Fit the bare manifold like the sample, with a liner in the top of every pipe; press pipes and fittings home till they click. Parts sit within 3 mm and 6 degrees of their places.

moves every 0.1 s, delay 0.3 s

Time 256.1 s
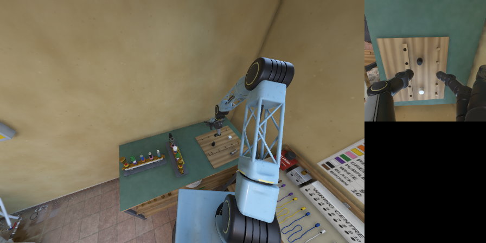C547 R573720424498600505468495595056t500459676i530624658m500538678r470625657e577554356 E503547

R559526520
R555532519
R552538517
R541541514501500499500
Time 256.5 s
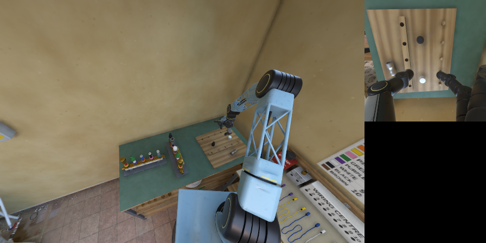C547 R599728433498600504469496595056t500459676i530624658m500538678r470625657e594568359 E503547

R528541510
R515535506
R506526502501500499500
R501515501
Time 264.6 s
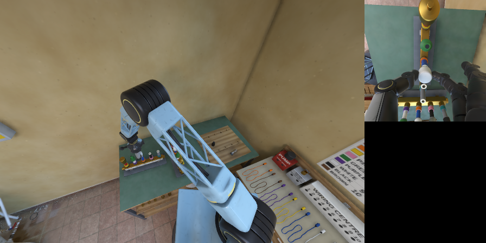C547 R413722371498600504469495595026t500474675i530595676m500523677r470596676e470559327 E503547

R501510499
R500510499
R500511500
R500512500
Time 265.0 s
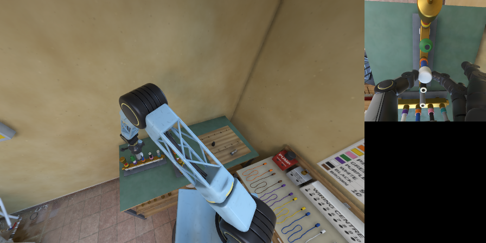C547 R413727371499600505469495595026t500474675i530595676m500523677r470596676e467562327 E503547

R500512500
R500511500
R500510500
R501513500
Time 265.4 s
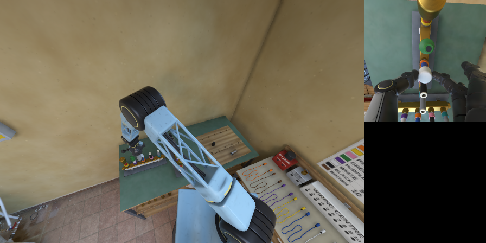C547 R413732371499600505469495595026t500474675i530595676m500523677r470596676e466566328 E503547

hold
R500511500
hold
hold
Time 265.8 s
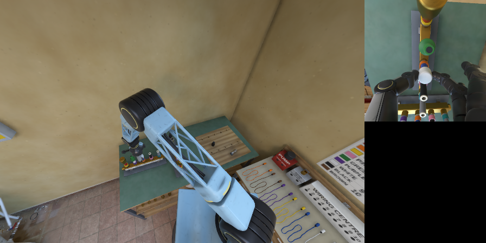C547 R412734372499600505469495595026t500475674i530595676m500523677r470596676e464568329 E503547

R500507500t500515495m500475491
R501506500t500499500m500499500
R501505500m500500501
R500504500m500501500
R500500500t500499500
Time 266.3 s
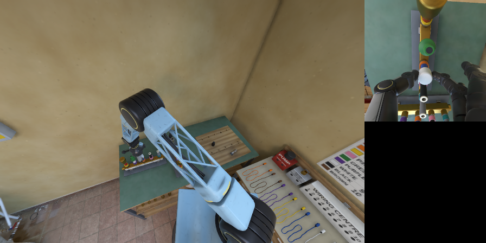C547 R412734372499600505469495595026t500474675i530595676m500523677r470596676e464568329 E503547

R501494500m500500499
R502483500t500496500i500502499m500504499r500502499
R505470500t500490501i500515492m500510500r500515492
R515456502t500487501i500517491m500512500r500517490
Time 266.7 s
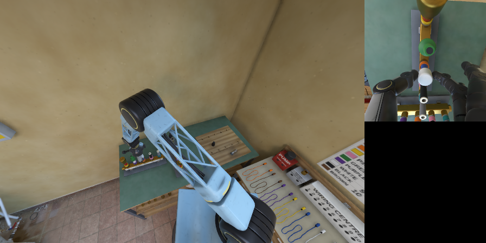C547 R413735371499600505469495595031t500472675i530595676m500526678r470596676e465568329 E503547

R528450503500499500500t500492501i500516490m500508501r500516490
R542455506500498500500t500497500i500515489m500503500r500513491
R553465507i500513490r500512490
R560475509499498499500i500509493r500509492
